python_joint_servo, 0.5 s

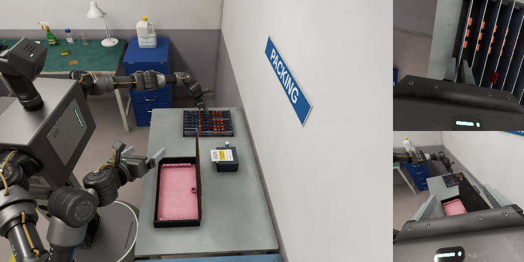R joints 76 48 -32 129 -63 10 -90, 472 -121 480, 31 89 -34, 94 -22 27, 110. L joints 55 45 -30 31 -57 -27 -128, 652 623 30, 42 5 -91, 11 -99 -1, 14. Torso joints 814. Base. Camera 664 -607 1086, -4 70 -71, 100 8 2
right.servo_j([1.322, 0.845, -0.559, 2.250, -1.098, 0.166, -1.570])
right.gripper.move(0.110)
left.servo_j([0.960, 0.786, -0.527, 0.547, -1.003, -0.477, -2.230])
left.gripper.move(0.014)
torso.move(0.814)
base.move(0.000, 0.000, 0.000)

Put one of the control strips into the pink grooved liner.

left.servo_j([0.964, 0.784, -0.528, 0.540, -1.001, -0.476, -2.235])
left.gripper.move(0.000)
